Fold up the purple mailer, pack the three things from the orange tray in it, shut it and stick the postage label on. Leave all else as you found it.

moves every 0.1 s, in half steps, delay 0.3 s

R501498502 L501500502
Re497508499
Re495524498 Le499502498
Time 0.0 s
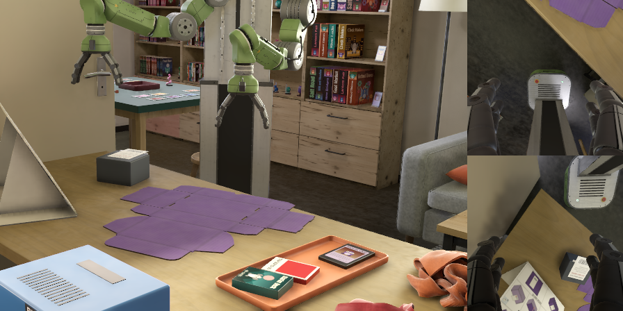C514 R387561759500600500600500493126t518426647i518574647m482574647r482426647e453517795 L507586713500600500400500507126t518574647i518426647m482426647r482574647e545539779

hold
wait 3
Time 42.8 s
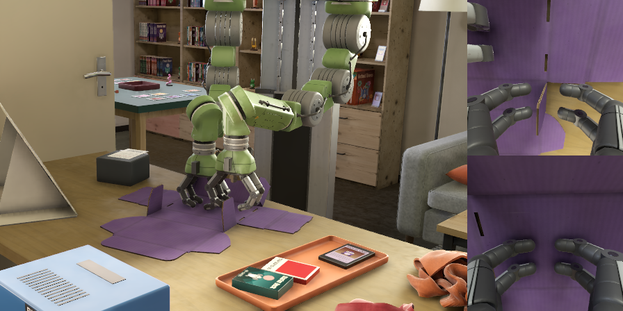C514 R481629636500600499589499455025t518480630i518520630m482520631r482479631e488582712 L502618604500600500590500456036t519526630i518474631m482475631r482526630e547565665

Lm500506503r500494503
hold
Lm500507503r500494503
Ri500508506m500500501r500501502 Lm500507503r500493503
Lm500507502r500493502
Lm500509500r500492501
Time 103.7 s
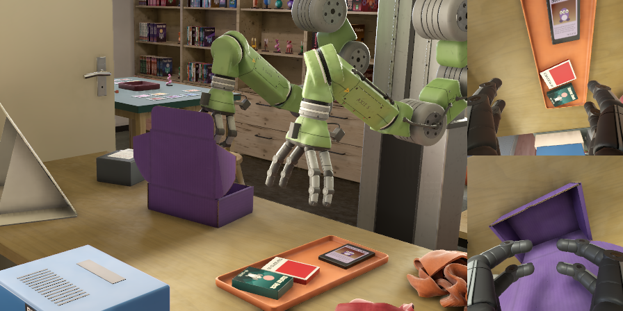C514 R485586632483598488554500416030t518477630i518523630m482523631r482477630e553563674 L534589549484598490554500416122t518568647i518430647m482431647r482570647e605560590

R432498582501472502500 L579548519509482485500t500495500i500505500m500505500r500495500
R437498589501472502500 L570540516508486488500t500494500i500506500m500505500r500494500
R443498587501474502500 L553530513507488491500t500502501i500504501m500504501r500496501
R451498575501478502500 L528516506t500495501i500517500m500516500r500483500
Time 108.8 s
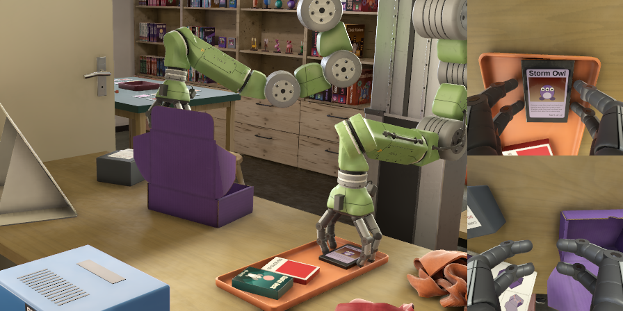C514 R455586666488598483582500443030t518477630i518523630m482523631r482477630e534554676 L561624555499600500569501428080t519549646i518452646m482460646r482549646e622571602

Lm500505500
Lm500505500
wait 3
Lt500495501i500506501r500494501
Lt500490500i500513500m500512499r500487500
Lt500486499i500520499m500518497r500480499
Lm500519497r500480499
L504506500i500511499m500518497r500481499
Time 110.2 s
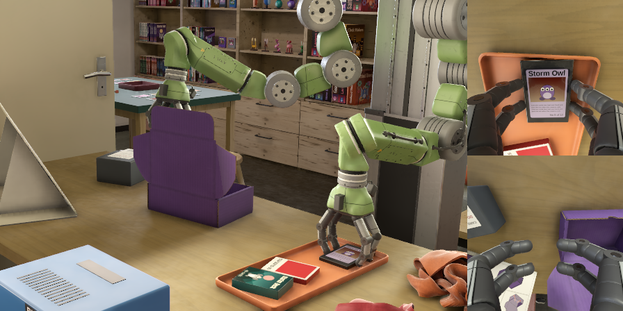C514 R455586666488598483582500443030t518477630i518523630m482523631r482477630e534554676 L561624555499600500569501428067t519544646i518460646m482463646r482546646e622571602

L490426513
L478442524500498500500
L459464541501496497500
L444480558502494499500
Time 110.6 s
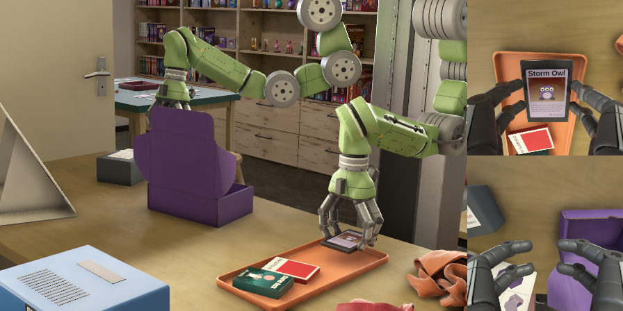C514 R455586665488598483582500443030t518477630i518523630m482523631r482477630e534554676 L562614555499600500569500428067t519544646i518460646m482463646r482545646e622568601

Re500502500 L434488571500494500500e477494486
L434490580500494500500
L435490583501494502500
L438490586501494502500
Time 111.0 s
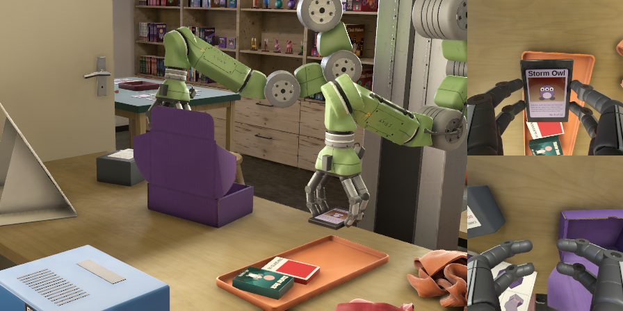C514 R455586665488598483582500443030t518477630i518523630m482523631r482477630e534554676 L554605563500600500571500430067t519544646i518460646m482463646r482545646e618564598

L438490584501494502500
L435492583503494501500
L432492580
L428492576501496502500
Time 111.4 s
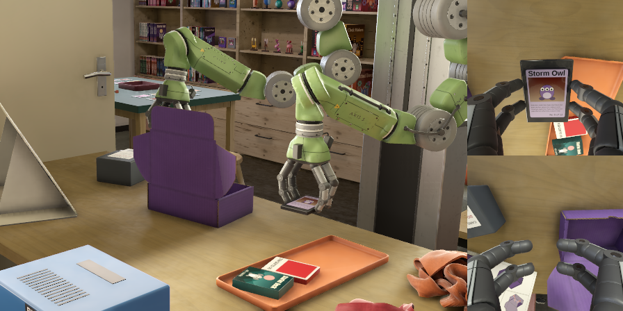C514 R455586665488598483582500443030t518477630i518523630m482523631r482477630e534554676 L540603580501600499574499433067t519544646i518460646m482463646r482545646e611564596

L423494571501494502500
L418496564501494502500
L414496560503494503500
L411496557
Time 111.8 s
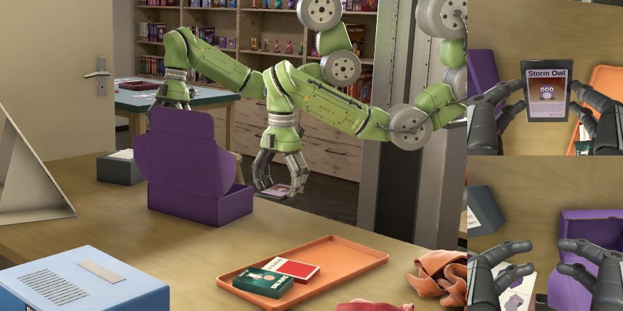C514 R455586665488598483582500443030t518477630i518523630m482523631r482477630e534554676 L526602597501600499576499435067t519544646i518460646m482463646r482545646e598564598

L410498555501496502500
L410498555501496502500
L410498555502496504500
L414496553502496504500
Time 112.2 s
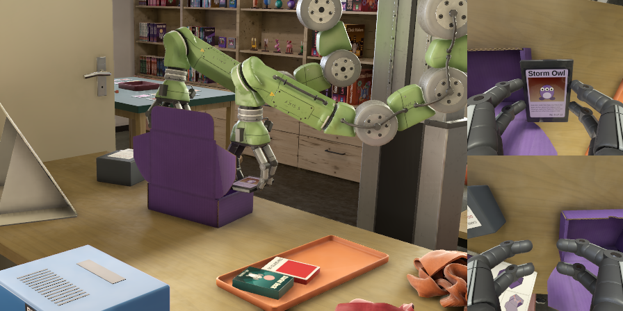C514 R455586666488598483582500442030t518477630i518523630m482523631r482477630e534554676 L508601611501600500579499439067t519544646i518460646m482463646r482545646e580562602

L424496547502496504500
L440496538502496504500
L466498518
L489498505
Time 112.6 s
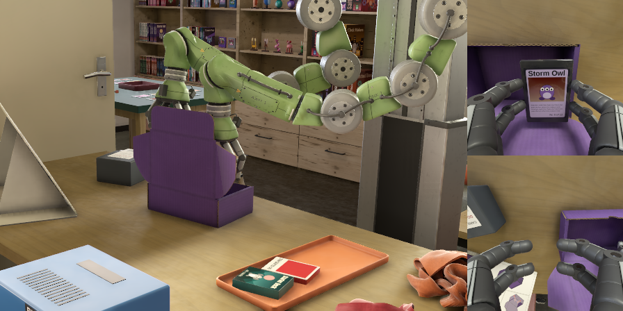C514 R455586666488598483582500442030t518477630i518523630m482523631r482477630e534554676 L489601622501600499581499441067t519544646i518460646m482463646r482545646e562556608

hold
hold
hold
hold
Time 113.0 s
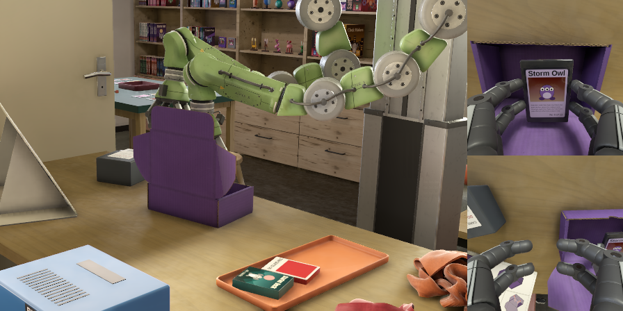C514 R455586666488598483582500443030t518477630i518523630m482523631r482477630e534554676 L481601628501600500582499442067t519544646i518460646m482463646r482545646e555551611

L499526503
L497554503
L497576503
L494576502
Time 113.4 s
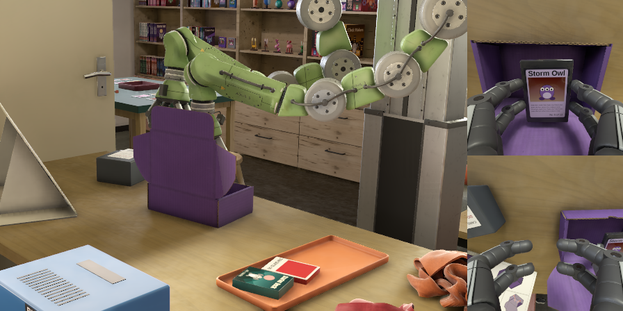C514 R455586665488598483582500443030t518477630i518523630m482523631r482477630e534554676 L481601628500600500582500442067t519544646i518460646m482463646r482545646e555551611

L499568503
L500552500
L500540500
L502534499
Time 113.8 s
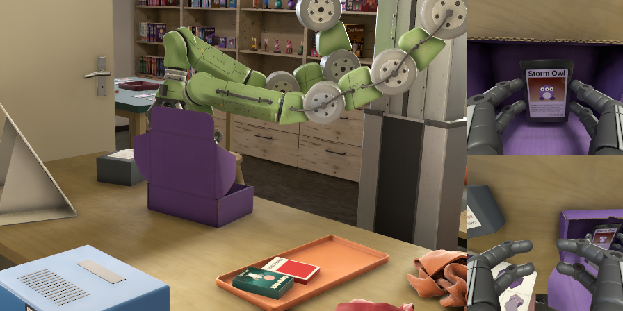C514 R455586665488598483582500443030t518477630i518523630m482523631r482477630e534554676 L479615628501600500582500442067t519544646i518460646m482462646r482545646e555553611

L502518499
hold
L506508500
hold
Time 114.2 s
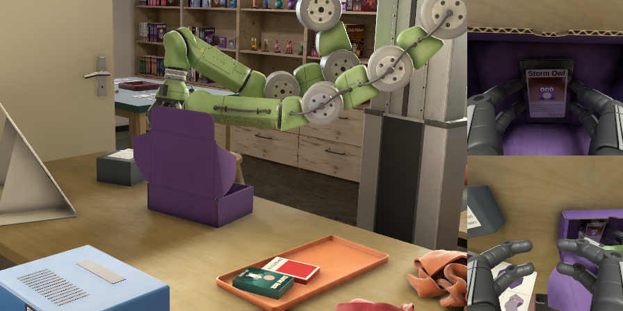C514 R455586665488598483582500443030t518477630i518523630m482523631r482477630e534554676 L479625629500600500582500442067t519544646i518460646m482463646r482545646e554553612

Lt500493500i500507500m500514498r500487500
Lt500498500i500502500m500505500r500496500
Lt500501500i500499500m500499500r500501500
Lt500501500i500498500m500499500
Lt500501500i500498500m500498500r500502500
Lt500502500i500497500m500497500r500503500
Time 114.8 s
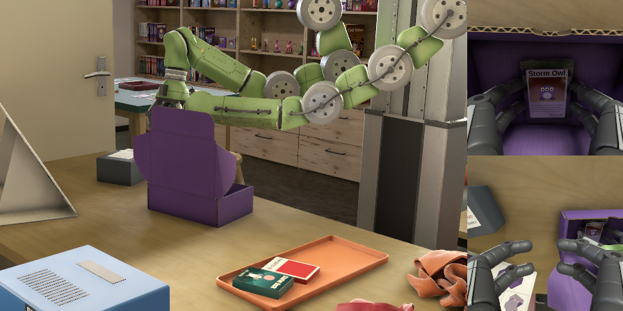C514 R455586665488598483582500443030t518477630i518523630m482523631r482477630e534554676 L478625629499600500582501442068t519545646i518460646m482462646r482546646e554553612

Lt500505500i500491501m500492501r500506501
Lt500511500i500483500m500481500r500513501
Lt500514500i500475499m500472499r500521500
Lt500510500i500476498m500472498r500523499
L507508497i500491500m500489499r500522498
L507506497i500502501m500502500r500515497
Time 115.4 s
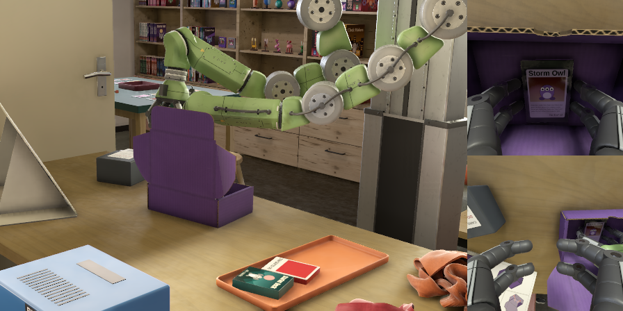C514 R455586666488598483582500443030t518477630i518523630m482523631r482477630e534554676 L478624629499600500582501442082t519551647i518453647m482456647r482549646e554553612

Li500506501m500507501r500505499
Lt499500500i500507501r500493501
Li500505501r500494502
Li500503501r500491502
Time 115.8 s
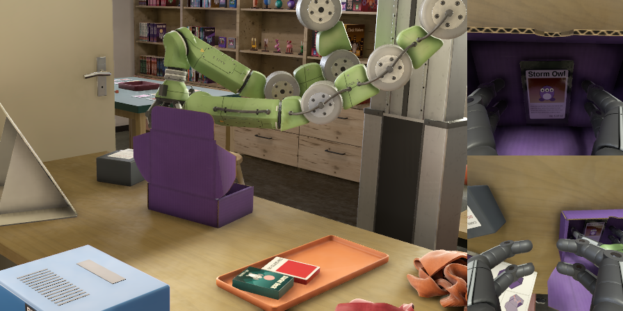C514 R455586666488598483582500443030t518477630i518523630m482523631r482477630e534554676 L478625629500600500582500442112t519561646i518434646m482434646r482573645e554553612

L506502498r500493501
L506494498
L504480498i500502500r500494500
L504452498t500497501i500508501m500509501r500494501
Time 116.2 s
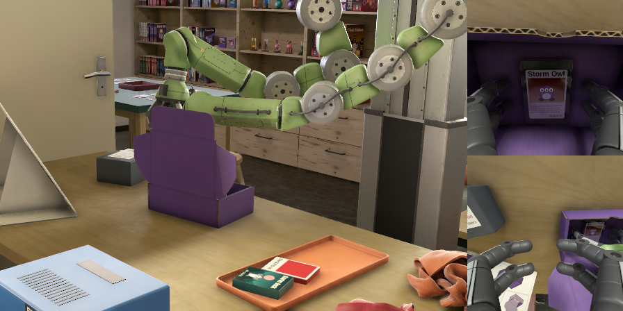C514 R455586666488598483582500443030t518477630i518523630m482523631r482477630e534554676 L479625629500600500582500442110t518563646i518437646m482437646r482568646e554553612

L506426500t500491502i500515502m500516502r500487503
L509412496t501500500i500502500m500502500r500497500
L514412492i500494499m500494499r500503499
L527430482t500505499
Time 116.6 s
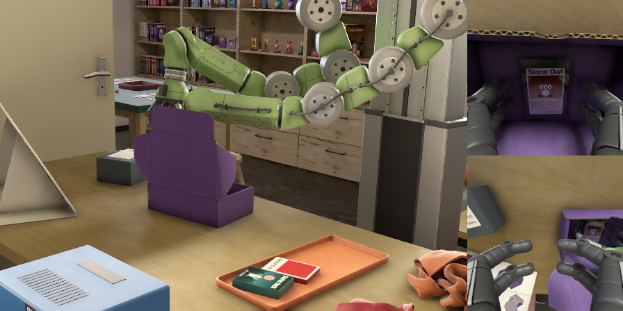C514 R455586665488598483582500443030t518477630i518523630m482523631r482477630e534554676 L479621628500600500582500442105t518561647i518440647m482440647r482561647e555554611

L541454474
L564476460m500498500
L581490451500498500500
L592498444
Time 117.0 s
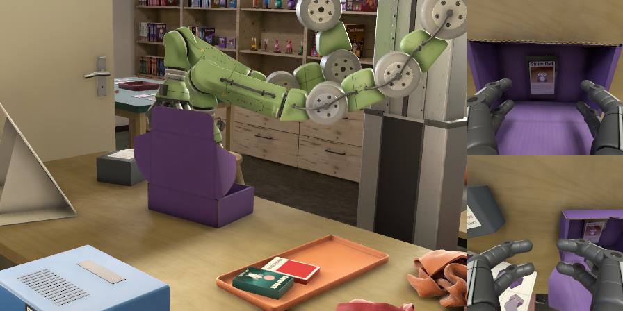C514 R455586666488598483582500443030t518477630i518523630m482523631r482477630e534554676 L482604627499600500582501442103t519560647i518441647m482441647r482559647e557554610

L592500444500498500500
L591500443502496499500
L591502443502496499500
L589502439500498500500
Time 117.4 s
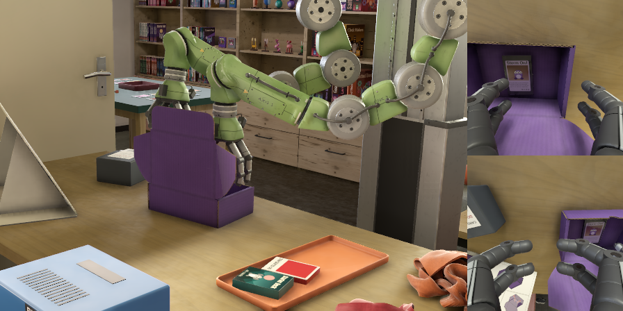C514 R455586665488598483582500443030t518477630i518523630m482523631r482477630e534554676 L496601617498600501582502443106t518561647i518439646m482439647r482561647e570561605

L583502435500498500500
L564500424500496500500
L539500412
L515502401500498500500
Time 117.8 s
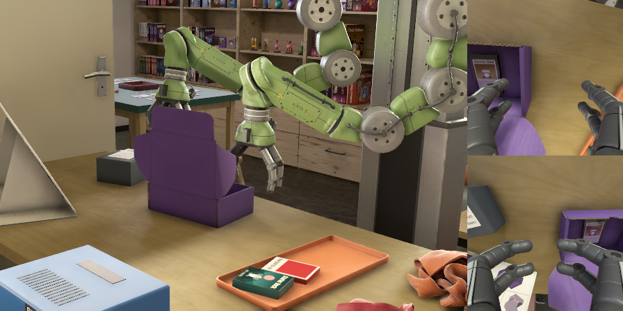C514 R455586665488598483582500443030t518477630i518523630m482523631r482477630e534554676 L514601605496600502583504445106t518561647i518439646m482439647r482561647e588567599

L500502396500498500500
L493500395501498502500
L493500395501498502500
L493500395499498503500
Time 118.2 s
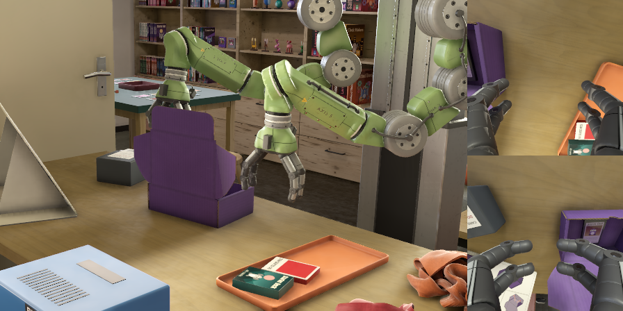C514 R455586666488598483582500443030t518477630i518523630m482523631r482477630e534554676 L523601588496600503584505446106t518561647i518439646m482439647r482561647e596567595

L494500396499496503500
L494502396
L494502396
L493506395499498503500
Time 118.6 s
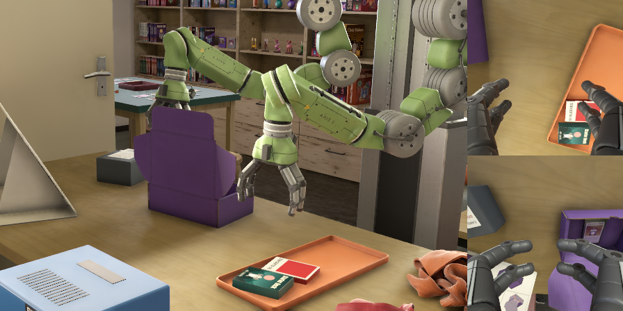C514 R455586665488598483582500443030t518477630i518523630m482523631r482477630e534554676 L521601566495600504585507447106t518561647i518439646m482439647r482561647e592566588

L493508395499496503500
L494510396499496503500
L493510401499498503500
L494512414499498503500
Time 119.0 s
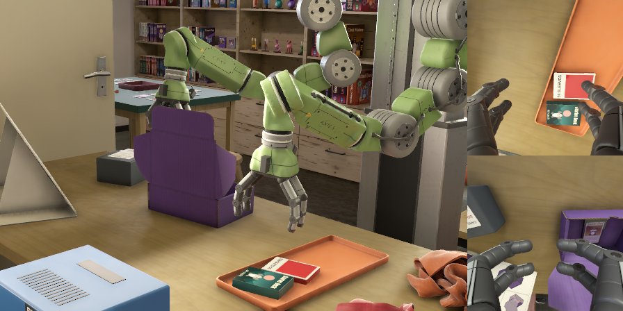C514 R455586665488598483582500443030t518477630i518523630m482523631r482477630e534554676 L518602544494600505586508449106t518561647i518439646m482439647r482561647e585564579

L496508432499498503500
L499504461
hold
hold
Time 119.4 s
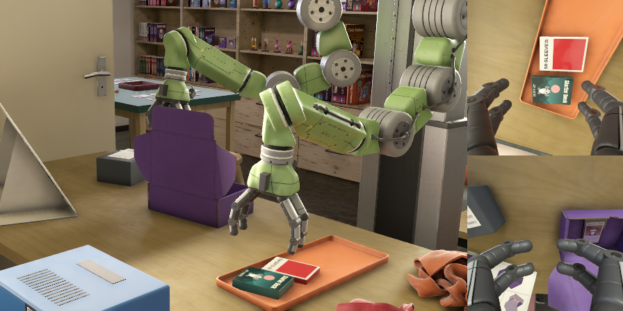C514 R455586665488598483582500443030t518477630i518523630m482523631r482477630e534554676 L517605523492600505586509451106t518561647i518439646m482439647r482561647e580561567

hold
Le501468502
hold
hold
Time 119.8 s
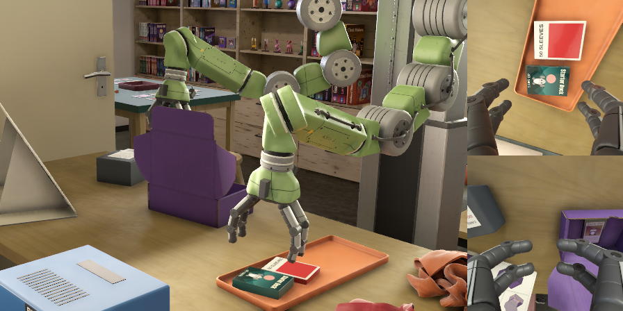C514 R455586665488598483582500443030t518477630i518523630m482523631r482477630e534554676 L516606518492600505587510451106t518561647i518439646m482439647r482561647e579560565

L498520496499500498500t500499500i500501500m500501500r500499500
L497540493498500496500
L494556492497500493500
L494558492495500493500
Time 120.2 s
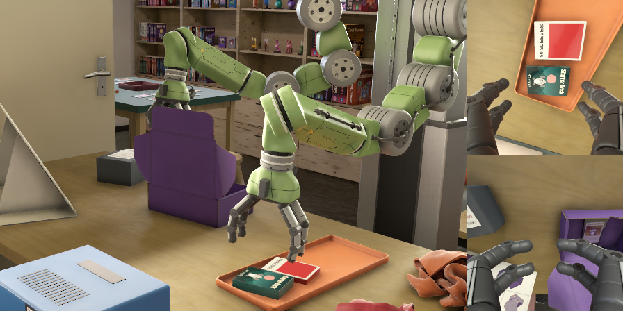C514 R455586665488598483582500443030t518477630i518523630m482523631r482477630e534554676 L516606518492600504587509451106t518561647i518439646m482439647r482561647e579560565

L498552494
L499540498
L502534499
L503530501
